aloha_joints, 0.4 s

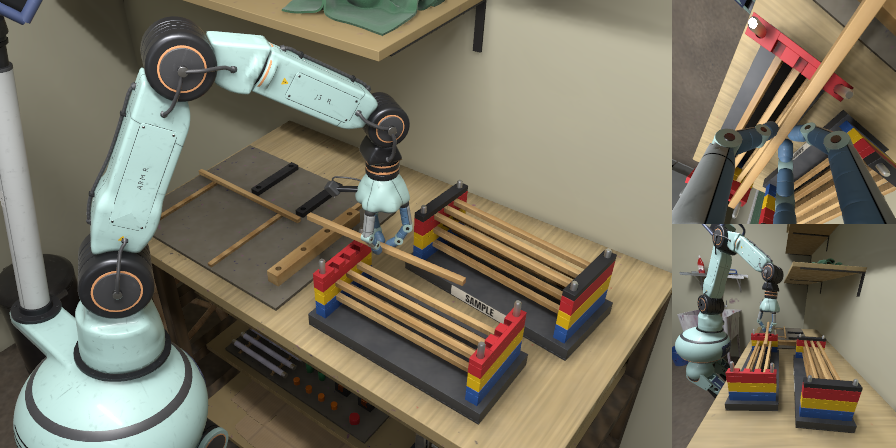R joints 31 12 103 1 58 -37, 367 -241 191, -6 -4 -100, 99 9 -6, 12, tips 0 -16 147, 9 8 145, -10 8 145. Torso joints 220. Base. Camera -426 -884 1033, 57 55 -61, 67 -74 -4
[0.543, 0.209, 1.793, 0.025, 1.018, -0.640, 0.08, 0.000, -0.016, 0.147, 0.009, 0.008, 0.145, -0.010, 0.008, 0.145, 0.220, 0.000, 0.000, 0.000]

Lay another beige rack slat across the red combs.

[0.656, 0.377, 1.589, 0.014, 1.053, -0.708, 0.00, 0.000, -0.008, 0.143, 0.007, 0.004, 0.143, -0.007, 0.004, 0.143, 0.220, 0.000, 0.000, 0.000]
